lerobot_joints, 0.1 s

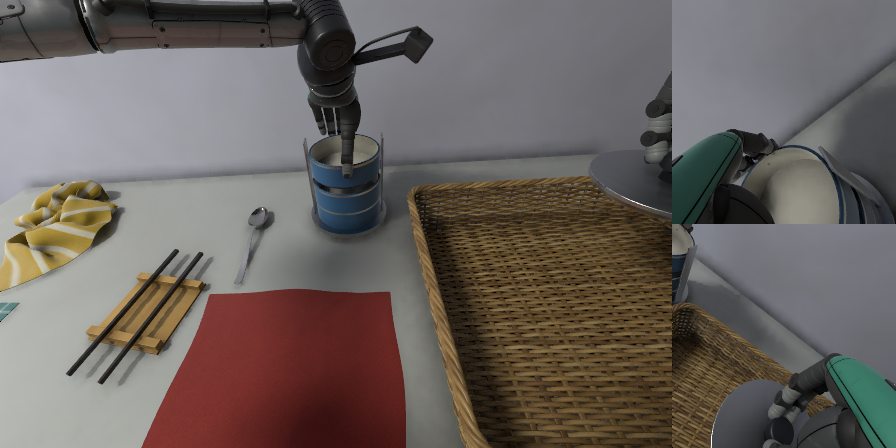R joints 120 58 -74 114 -95 86 -138, 518 -162 222, 0 -1 -100, 96 27 0, 18, tips 15 28 124, 23 59 125, 6 63 125, -10 43 56, -22 42 51. L joints -39 142 59 94 82 -68 72, 641 187 134, 0 2 -100, -95 -30 0, 96, tips 16 19 120, 21 -110 122, 4 -109 125, -13 -106 122, -28 -102 103. Torso joints 143. Base. Head 20 26. Camera 202 31 368, 70 31 -64, 33 -94 -9
{"right_j1.pos": 120.4, "right_j2.pos": 58.0, "right_j3.pos": -74.0, "right_j4.pos": 114.3, "right_j5.pos": -95.1, "right_j6.pos": 85.6, "right_j7.pos": -138.4, "right_grip.pos": 19, "right_thumb_x.pos": 14.9, "right_thumb_y.pos": 28.5, "right_thumb_z.pos": 124.3, "right_index_x.pos": 23.4, "right_index_y.pos": 59.1, "right_index_z.pos": 125.3, "right_middle_x.pos": 6.2, "right_middle_y.pos": 63.5, "right_middle_z.pos": 125.2, "right_ring_x.pos": -9.8, "right_ring_y.pos": 43.2, "right_ring_z.pos": 55.8, "right_little_x.pos": -22.1, "right_little_y.pos": 42.1, "right_little_z.pos": 50.8, "left_j1.pos": -38.5, "left_j2.pos": 141.6, "left_j3.pos": 58.6, "left_j4.pos": 93.9, "left_j5.pos": 81.5, "left_j6.pos": -68.4, "left_j7.pos": 72.2, "left_grip.pos": 100, "left_thumb_x.pos": 15.6, "left_thumb_y.pos": 19.3, "left_thumb_z.pos": 119.6, "left_index_x.pos": 21.2, "left_index_y.pos": -109.6, "left_index_z.pos": 122.2, "left_middle_x.pos": 4.0, "left_middle_y.pos": -108.7, "left_middle_z.pos": 124.7, "left_ring_x.pos": -12.5, "left_ring_y.pos": -105.7, "left_ring_z.pos": 122.0, "left_little_x.pos": -28.3, "left_little_y.pos": -101.7, "left_little_z.pos": 103.4, "t1.pos": 143.1, "forward.pos": 0.0, "left.pos": 0.0, "turn_left.pos": 0.0, "pan.pos": 20.0, "tilt.pos": 25.9}

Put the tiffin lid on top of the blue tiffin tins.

{"right_j1.pos": 120.5, "right_j2.pos": 58.0, "right_j3.pos": -74.0, "right_j4.pos": 114.4, "right_j5.pos": -95.1, "right_j6.pos": 85.6, "right_j7.pos": -138.4, "right_grip.pos": 3, "right_thumb_x.pos": 16.5, "right_thumb_y.pos": 47.4, "right_thumb_z.pos": 118.4, "right_index_x.pos": 21.9, "right_index_y.pos": 50.7, "right_index_z.pos": 122.3, "right_middle_x.pos": 5.8, "right_middle_y.pos": 53.8, "right_middle_z.pos": 121.2, "right_ring_x.pos": -9.9, "right_ring_y.pos": 42.5, "right_ring_z.pos": 56.0, "right_little_x.pos": -21.6, "right_little_y.pos": 41.7, "right_little_z.pos": 50.7, "left_j1.pos": -38.7, "left_j2.pos": 141.6, "left_j3.pos": 58.5, "left_j4.pos": 93.9, "left_j5.pos": 81.4, "left_j6.pos": -68.2, "left_j7.pos": 72.3, "left_grip.pos": 100, "left_thumb_x.pos": 12.1, "left_thumb_y.pos": 4.4, "left_thumb_z.pos": 122.6, "left_index_x.pos": 18.5, "left_index_y.pos": -88.7, "left_index_z.pos": 127.2, "left_middle_x.pos": 4.6, "left_middle_y.pos": -97.9, "left_middle_z.pos": 125.9, "left_ring_x.pos": -9.8, "left_ring_y.pos": -98.8, "left_ring_z.pos": 123.3, "left_little_x.pos": -28.3, "left_little_y.pos": -101.7, "left_little_z.pos": 103.4, "t1.pos": 143.2, "forward.pos": 0.0, "left.pos": 0.0, "turn_left.pos": 0.0, "pan.pos": 20.0, "tilt.pos": 26.0}
